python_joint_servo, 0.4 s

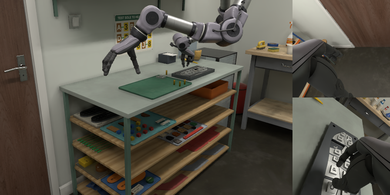R joints -21 25 88 6 -98 149, 161 -515 927, 1 0 -100, -84 -54 -1, 14, tips 15 26 124, 22 67 125, 5 44 69, -12 42 61, -27 37 56. L joints 22 22 85 23 -70 -2, 592 424 1132, 0 0 -100, -100 0 0, 96, tips 15 12 123, 26 -105 124, 5 -106 125, -16 -106 122, -40 -102 103. Torso joints 727. Base. Camera 551 1392 1389, -5 -94 -35, -100 5 1
right.servo_j([-0.366, 0.443, 1.541, 0.111, -1.715, 2.605])
right.gripper.move(0.014)
right.move_thumb(0.015, 0.026, 0.124)
right.move_index(0.022, 0.067, 0.125)
right.move_middle(0.005, 0.044, 0.069)
right.move_ring(-0.012, 0.042, 0.061)
right.move_little(-0.027, 0.037, 0.056)
left.servo_j([0.384, 0.392, 1.478, 0.403, -1.223, -0.038])
left.gripper.move(0.096)
left.move_thumb(0.015, 0.012, 0.123)
left.move_index(0.026, -0.105, 0.124)
left.move_middle(0.005, -0.106, 0.125)
left.move_ring(-0.016, -0.106, 0.122)
left.move_little(-0.040, -0.102, 0.103)
torso.move(0.727)
base.move(0.000, 0.000, 0.000)

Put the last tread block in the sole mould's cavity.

right.servo_j([-0.085, 0.277, 1.360, -0.094, -1.824, 2.521])
right.move_thumb(0.015, 0.026, 0.125)
right.move_middle(0.005, 0.044, 0.073)
right.move_ring(-0.012, 0.041, 0.065)
right.move_little(-0.027, 0.037, 0.058)
left.servo_j([0.383, 0.392, 1.479, 0.403, -1.223, -0.037])
